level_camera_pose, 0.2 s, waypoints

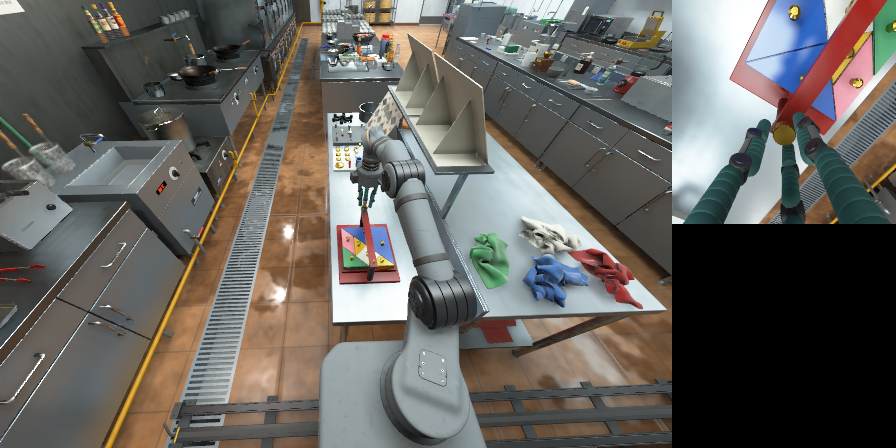R 123 662 690, 0 100 0, -22 0 -97, 34. Base. Camera 1635, 0 75 66, 100 0 0
R531666422500600500478500403034 B500500500

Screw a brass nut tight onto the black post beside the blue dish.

R531666422500600500528500404034
